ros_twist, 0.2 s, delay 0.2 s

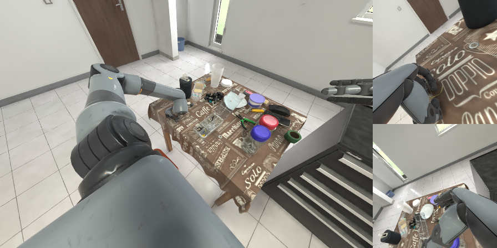R 578 3 1199, -1 89 -46, 95 -13 -27, 96, tips 17 -13 122, 29 106 124, 6 107 125, -18 107 121. L 418 539 749, 1 0 -100, 4 -100 0, 7, tips 17 -30 107, 25 -63 109, 6 -44 75, -13 -40 67. Camera 101 56 1397, 42 47 -78, 74 -67 0

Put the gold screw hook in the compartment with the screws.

right_twist: {linear: {x: 0.000, y: 0.000, z: 0.000}, angular: {x: 0.00, y: 0.00, z: 0.00}}
right_gripper: {position: 0.096}
right_thumb: {thumb_x: 0.000, thumb_y: 0.000, thumb_z: 0.000}
right_index: {index_x: 0.000, index_y: 0.000, index_z: 0.000}
right_middle: {middle_x: 0.000, middle_y: 0.000, middle_z: 0.000}
right_ring: {ring_x: 0.000, ring_y: 0.000, ring_z: 0.000}
left_twist: {linear: {x: 0.000, y: 0.000, z: 0.000}, angular: {x: 0.00, y: 0.00, z: 0.00}}
left_gripper: {position: 0.000}
left_thumb: {thumb_x: 0.000, thumb_y: -0.005, thumb_z: 0.000}
left_index: {index_x: -0.002, index_y: 0.015, index_z: 0.002}
left_middle: {middle_x: 0.000, middle_y: 0.000, middle_z: 0.000}
left_ring: {ring_x: 0.000, ring_y: 0.000, ring_z: 0.000}
